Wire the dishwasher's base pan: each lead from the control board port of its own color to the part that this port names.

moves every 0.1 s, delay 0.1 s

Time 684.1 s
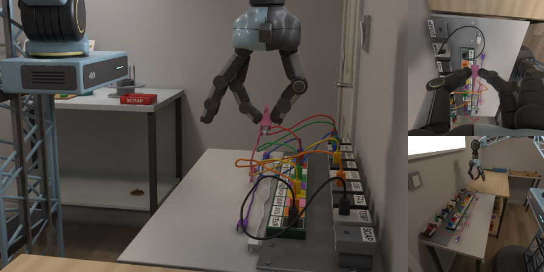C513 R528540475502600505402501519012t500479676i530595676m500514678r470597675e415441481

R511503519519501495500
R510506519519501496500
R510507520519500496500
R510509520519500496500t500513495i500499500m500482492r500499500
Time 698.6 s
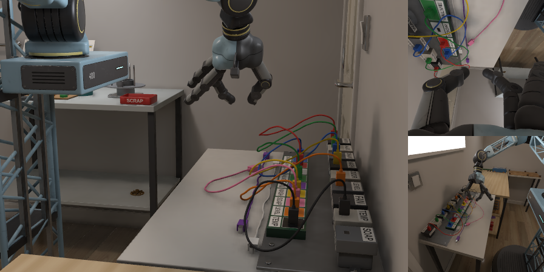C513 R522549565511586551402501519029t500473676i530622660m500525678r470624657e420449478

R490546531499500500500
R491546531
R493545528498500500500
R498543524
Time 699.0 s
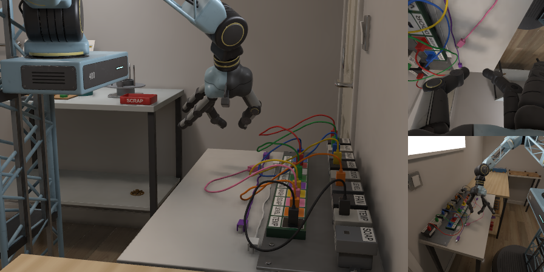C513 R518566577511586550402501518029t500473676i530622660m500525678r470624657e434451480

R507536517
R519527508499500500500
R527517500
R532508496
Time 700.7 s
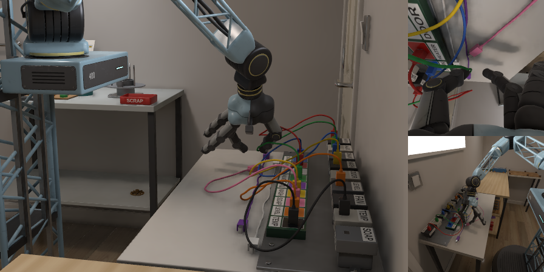C513 R533583584511587549402502519029t500473676i530622660m500525678r470624657e455458484

R492484499501508499500
R490491498502512499500
R488497497502515499500
R487501497503517499500
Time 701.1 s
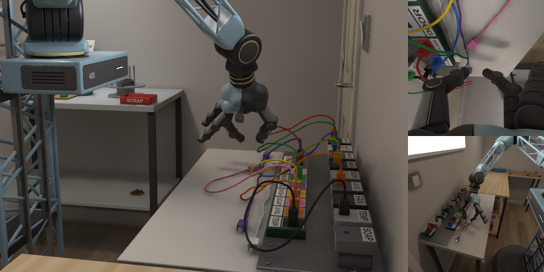C513 R530576584517586548405502530029t500473676i530622660m500525678r470624657e450448486

R487501498503518498500e506451533
R488502498502515499500e516448544
R490501500502512500500e523450551
R492502500501510500500e526458553
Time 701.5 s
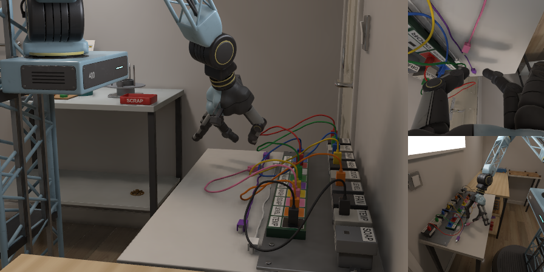C513 R525577582530584545415502552029t500473676i530622660m500525678r470624657e452429499

R492502498502511499500e528464554
R494504497501513499500e528475548
R496507496501515499500e527485540
R498513494501516499500e529497530
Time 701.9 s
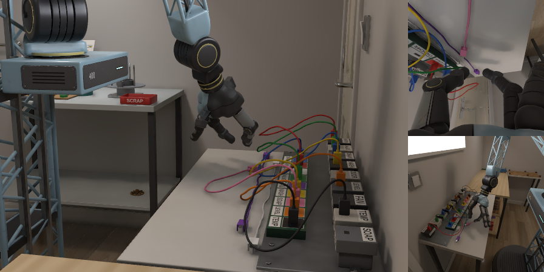C513 R522578582538582542425501566029t500473676i530622660m500525678r470624657e463415520

R501517493502516499500e530507521
R506517492501514499500e528511513
R511515493501512499500
R514510494500508499500
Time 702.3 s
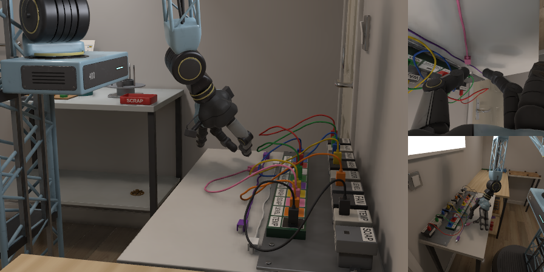C513 R523584579548580535441500581029t500473676i530622660m500525678r470624657e474417529

R515507496500504500500
R513503497
R508501498
R504500499
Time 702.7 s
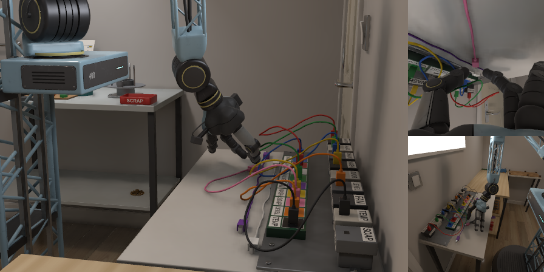C513 R529587577551580532447500585029t500473676i530622660m500525678r470624657e479420529

hold
hold
hold
hold
R500496500
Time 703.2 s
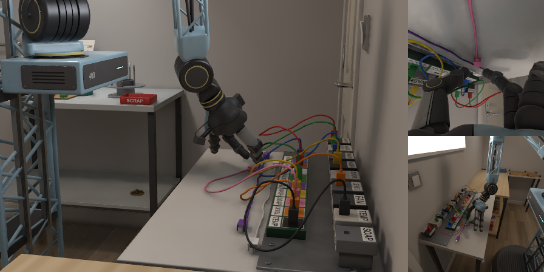C513 R530587577551580531447500585029t500473676i530622660m500525678r470624657e479420529

R500492500
R499484500
R500477500
R500474500
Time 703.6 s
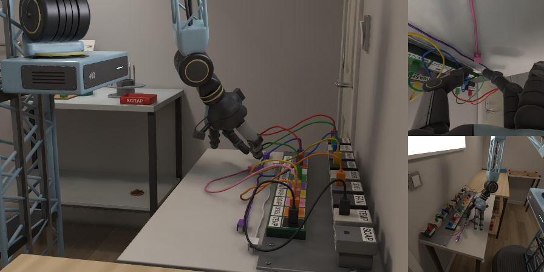C513 R530584577551580531447500585029t500473676i530622660m500525678r470624657e476417530

R500475500
R500481500
R500488500
R500494500
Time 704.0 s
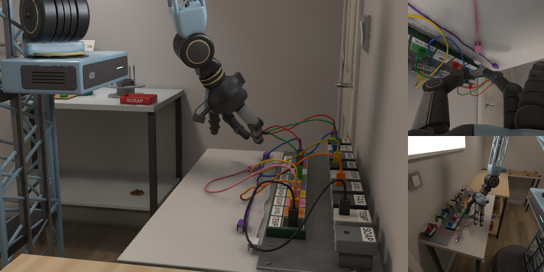C513 R530573577551580531447501585029t500473676i530622660m500525678r470624657e467408533

hold
hold
hold
hold
R500500501
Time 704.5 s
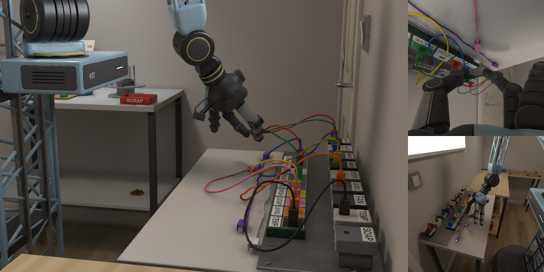C513 R530572577551580531447500585029t500473676i530622660m500525678r470624657e466407533

R498501503501499501500
R496502506502499502500
R494503508502498503500
R492503511503497504500
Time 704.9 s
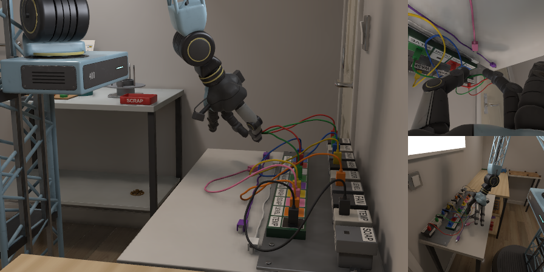C513 R529573578550580533446499584029t500473676i530622660m500525678r470624657e465408531

R490504514504496505500e498506489
R488504514504496505500
R487504515504495506500e497509486
R486504515504495506500e495510481
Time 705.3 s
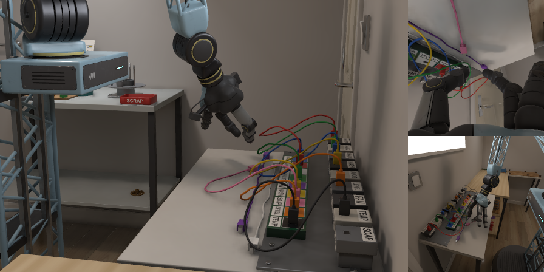C513 R524575584542582540442490581029t500473676i530622660m500525678r470624657e465410528

R486504513503495506500e494512479
R487504512502496506500e493513478
R488502509501496506500e491513477
R490502506500496506500e490514476
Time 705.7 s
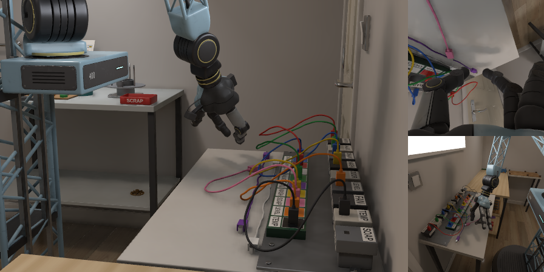C513 R518576589532583545438482577029t500473676i530622660m500525678r470624657e463414521

R493502503499496504500e489515476
R496501501498497503500e488516475
R499499498497498502500e487516476
R503498494496499500500e487515477
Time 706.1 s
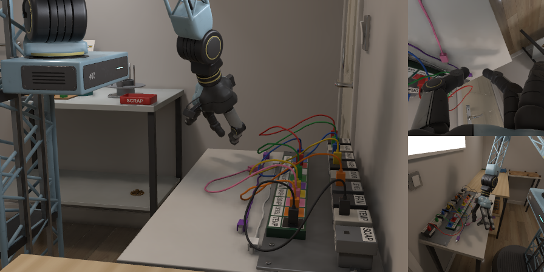C513 R515576590525586544436480574029t500473676i530622660m500525678r470624657e459419512

R507498492496500498500e487515478
R510496490496501497500e487513481
R513494489495502496500e487512483
R514493489495503495500e487512484
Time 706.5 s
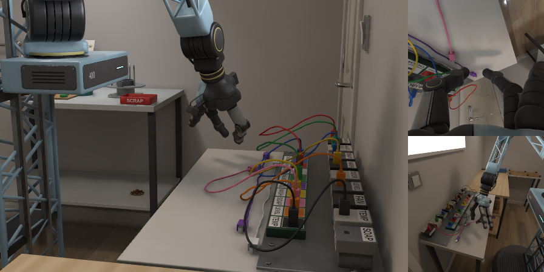C513 R519575587527588539435487575029t500473676i530622660m500525678r470624657e454425503

R516492489496503495500e487511485
R516491489496503495500e487511486
R515491489496504495500e488510487
R513492490497504495500e490509489
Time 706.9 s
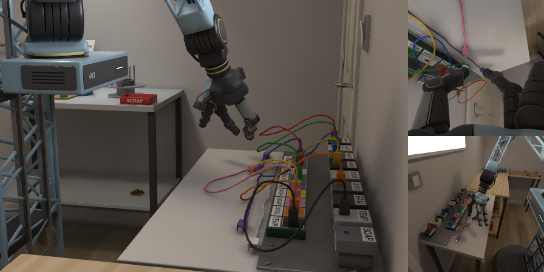C513 R525572582535588532438496579029t500473676i530622660m500525678r470624657e449429498

R512493492498503495500e491508490
R509494494499502496500e493507492
R506495495499502497500e494504494
hold
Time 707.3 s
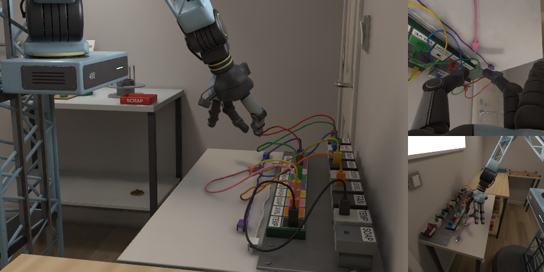C513 R530569579541587528441502581029t500473676i530622660m500525678r470624657e445431495

hold
hold
R500505500
R499511500
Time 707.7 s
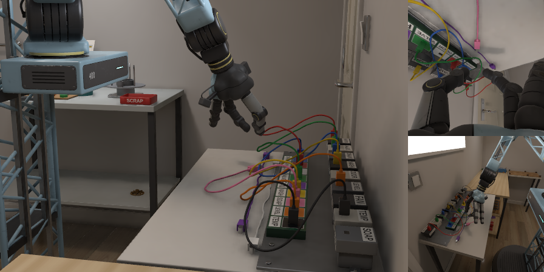C513 R530569578542586528442502581029t500473676i530622660m500525678r470624657e445432494

R499519501
R498524501
R498527501
R497526500
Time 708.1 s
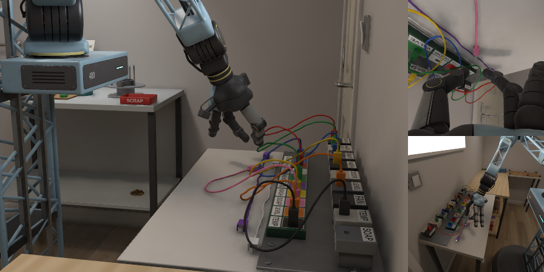C513 R530577578542586528442502581029t500473676i530622660m500525678r470624657e447442488

R497525501
R498525500
R499522500
R499517500
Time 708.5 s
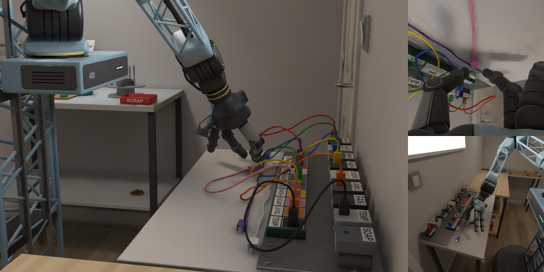C513 R529587579542586528442502581029t500473676i530622660m500525678r470624657e449458482

R499511501
R499508501
R499505501
R499504502
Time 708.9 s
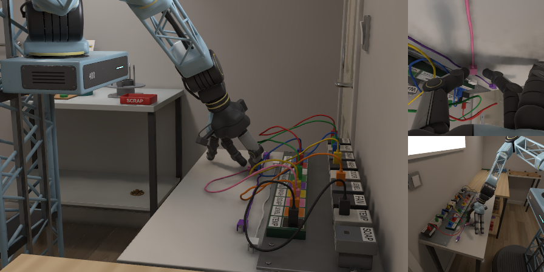C513 R529593579542586528442502581029t500473676i530622660m500525678r470624657e450465480

R499503502
R500503501
hold
R500502499
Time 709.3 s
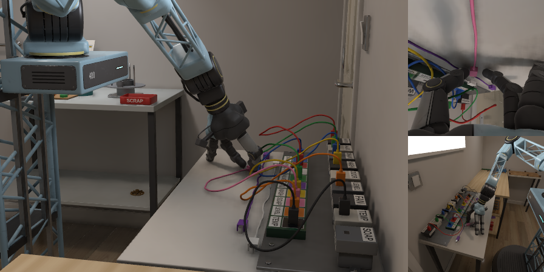C513 R528594579542586528442502581028t500473676i530622660m500524678r470624657e451467479

hold
hold
hold
hold
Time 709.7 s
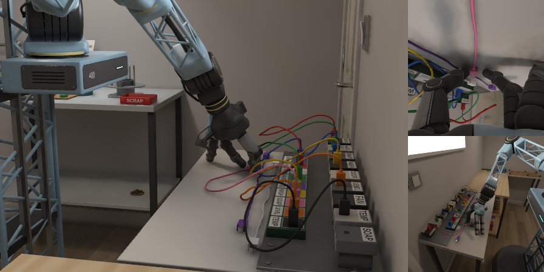C513 R528594579542586528442502581028t500473676i530622660m500525678r470624657e450467479

hold
hold
Rt500502500i500503497m500498500
Rt500505500m500495500
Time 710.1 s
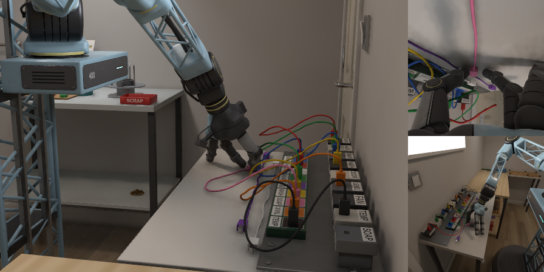C513 R528594579542586528442502581028t500473676i530622660m500525678r470624657e450467479

hold
Rt500505500
Rt500505500m500495500
Rt500505500
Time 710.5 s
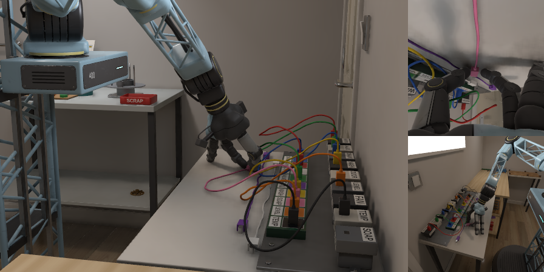C513 R528594579543586527442503581021t500476676i530621660m500520678r470624657e450467479

Rt500506499m500496500
Rt500506499m500495500
Rt500506499
Rt500505498i500503497m500495498r500499501
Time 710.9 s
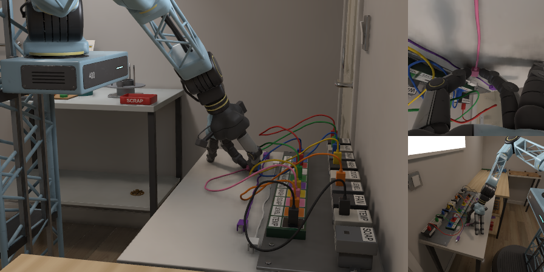C513 R528594579543586527442503581015t500478676i530621660m500516678r470624657e450467479

Rt500509497i500499500m500488495r500495504
Rt500513495i500496503m500482492r500493506
R500501501i500493505r500492506
R500498501t500514495i500493505r500492506
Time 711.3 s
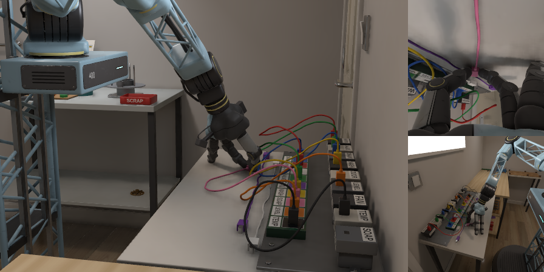C513 R528594579542586527442503581013t500479676i530617663m500515677r470619661e450467479

R501493499499500500500i500493505m500483493r500492506
R503484496497500501500r500492505
R506475493495499502500t500512496i500499501m500483493r500492505e507452521
R509466490492497504500t500511496m500485494r500492505e505442527
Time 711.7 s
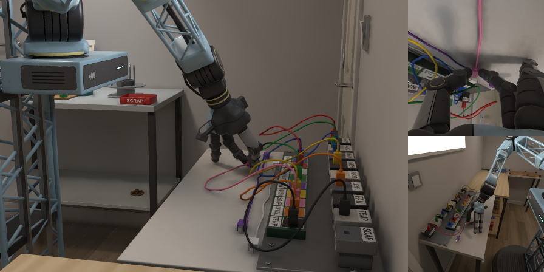C513 R529589578541587526442503581012t500480676i530606672m500515678r470610668e451461481

R511462487490496506500t500506498i500502499m500492497r500492505e500448526
R512461485489496507500t500507498i500501499m500491497r500492504e498454525
R512461484489496507500t500508497m500489496r500492504e499454528
R514461482488496507500t500510496m500486494r500493504e500455531
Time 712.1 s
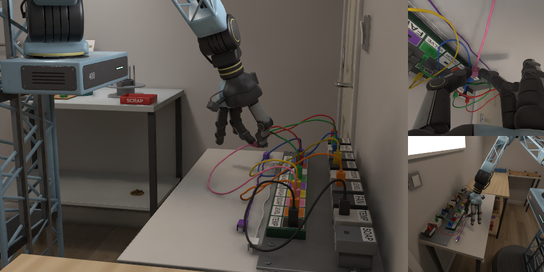C513 R533574572533593515437510577013t500479676i530607671m500516678r470601673e451440492

R516460478487495508500t500511496i500498501m500484494e500461529
R517461472486495509500t500513495i500496502m500482492e500472523
R518463465486495510500
R518466461486495510500i500496502m500482492
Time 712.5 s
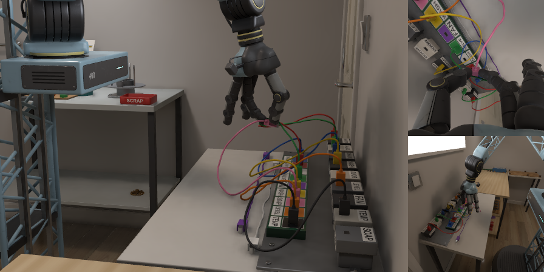C513 R539557562522598499431516570012t500480676i530604672m500515678r470595676e451424503

R519468458486494510500i500496502
R519470457485494509500
R519472455485494509500i500496502e512494513
R517476454485495509500e513497511
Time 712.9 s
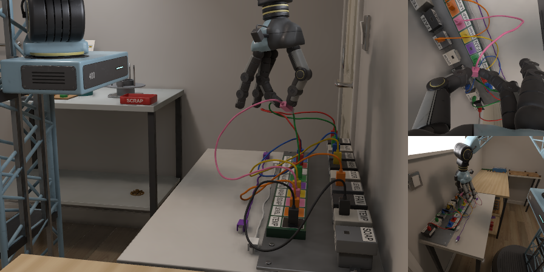C513 R546546547511598484423519562012t500480676i530601674m500515677r470595676e452419508

R514483452485495509500e514499509
R510489449485495508500i500497501e513501507
R507497447486496508500
R505502445486496507500
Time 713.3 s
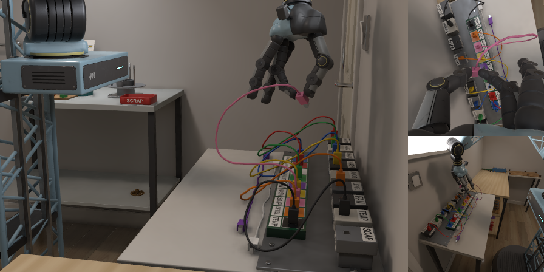C513 R552537525500593463416520550012t500480676i530597676m500515677r470595676e457418511

R504505444486496507500i500498501
R502506444486495507500e511510498
R502507443487495508500e511513495
R502507443487495508500e512513496
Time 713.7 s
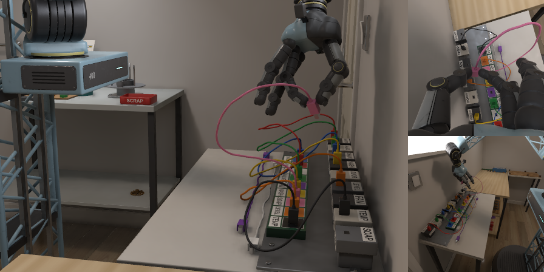C513 R553538505494586449412519543012t500480676i530595676m500515677r470595676e461421512

R503506443486496507500e513513497
R503507445486495507500e513514496
R502510445486495507500e514516495
R503514448487495507500e516520495
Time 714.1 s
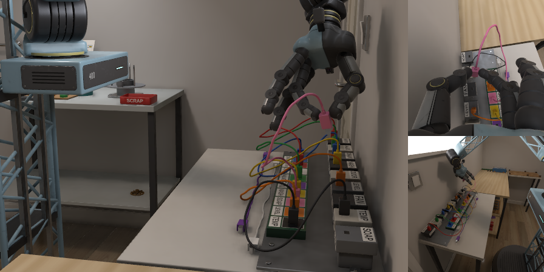C513 R554541478489573433407515532012t500480676i530594677m500515677r470595676e466427510

R503523454487495507500e519526494
R504532460487495507500
R505541467488496506500
R505544474489496505500
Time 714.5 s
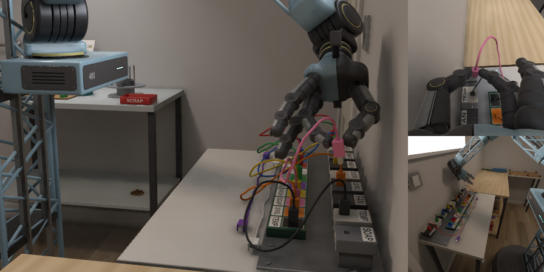C513 R556551460486559421404510524012t500480676i530594677m500515677r470595676e473437507

R504542481491497504500
R502537487494497503500
R501529493
R500521497498499500500
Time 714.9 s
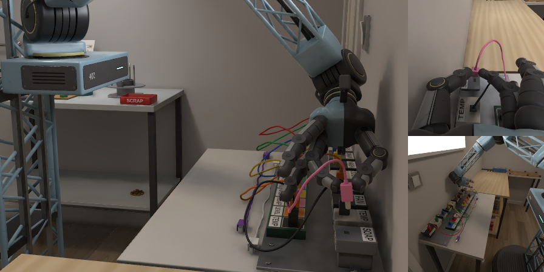C513 R558566453486550415402507520012t500480676i530594677m500515677r470595676e483451506

R500512499t500512495m500484493r500499500e503511496
R500508500t500508497i500499500m500489496
Rt500506498m500492497
Ri500500499
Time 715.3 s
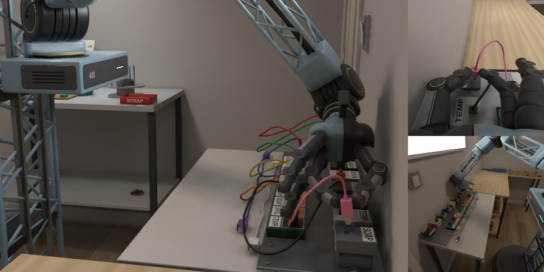C513 R558571452487549414402507519013t500480676i530594677m500516678r470594677e485456505

Ri500501499r500501500
Ri500502499
hold
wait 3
R500502501500499503500
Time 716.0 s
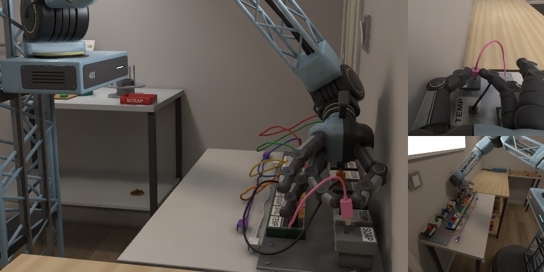C513 R558571452487549414402507519013t500480676i530595676m500516678r470595677e485456505

R500504501499498505500
R500506501498497505500
R500506500498497504500
R500506500
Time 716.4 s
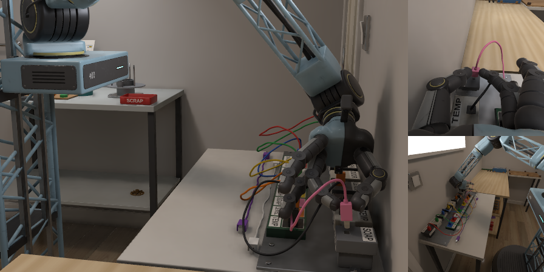C513 R558573452487547413401502516013t500480676i530595676m500516678r470595677e486457506

R500505499500500501500
R499503498
R499501499
hold
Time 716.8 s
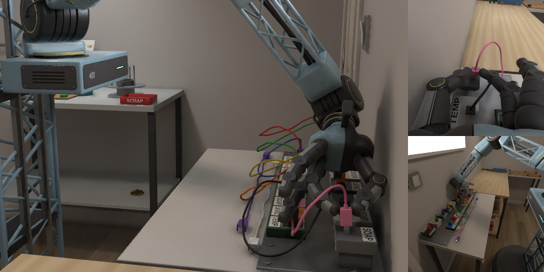C513 R558575452486547413401500516013t500480676i530595676m500516678r470595677e487459506

R500501500
hold
hold
hold
hold
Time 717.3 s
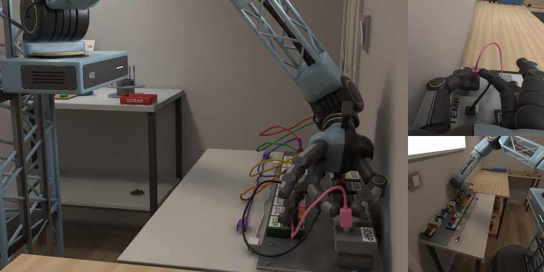C513 R558575452486547413401501516013t500480676i530595676m500516678r470595677e487459506

hold
R500501500
R500501499
R500502499
hold
